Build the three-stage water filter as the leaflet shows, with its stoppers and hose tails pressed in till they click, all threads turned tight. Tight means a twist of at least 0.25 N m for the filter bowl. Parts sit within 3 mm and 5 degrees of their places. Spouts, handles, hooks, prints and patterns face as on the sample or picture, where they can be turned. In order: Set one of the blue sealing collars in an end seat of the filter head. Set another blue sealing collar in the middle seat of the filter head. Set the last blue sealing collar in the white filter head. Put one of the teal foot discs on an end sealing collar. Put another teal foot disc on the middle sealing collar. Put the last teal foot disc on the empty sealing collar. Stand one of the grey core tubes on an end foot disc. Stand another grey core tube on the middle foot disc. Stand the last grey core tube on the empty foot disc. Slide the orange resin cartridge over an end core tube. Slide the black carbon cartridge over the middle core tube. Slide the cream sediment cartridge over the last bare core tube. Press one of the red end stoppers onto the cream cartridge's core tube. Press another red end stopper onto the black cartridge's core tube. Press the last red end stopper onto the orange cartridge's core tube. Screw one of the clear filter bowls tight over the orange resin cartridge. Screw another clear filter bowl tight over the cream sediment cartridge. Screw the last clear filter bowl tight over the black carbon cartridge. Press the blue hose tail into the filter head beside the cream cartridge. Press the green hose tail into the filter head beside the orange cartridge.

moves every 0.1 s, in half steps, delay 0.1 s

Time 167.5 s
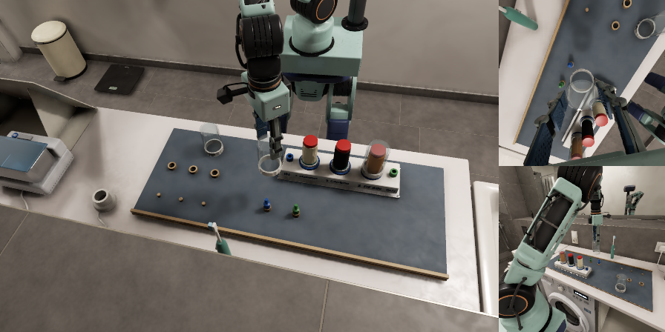C553 R496663390499600500447500585055e489585477

R564484546502400499500
R568486548502398499500e489492530
R569488549502404499500e487496526
R570496551502412499500e475508517
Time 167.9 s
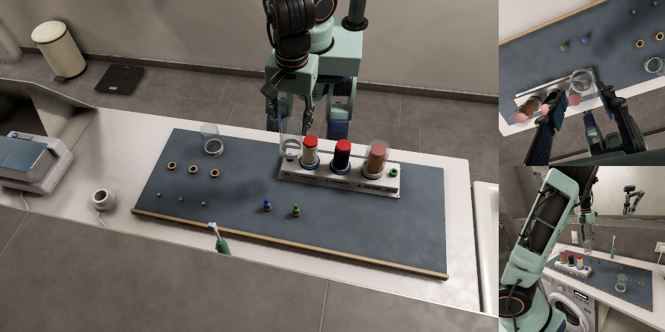C553 R512660401499600499401499515055e488581486

R551520538502438499500e462524502
R525548519502468499500e465528488
R509580506502488499500
R503596500
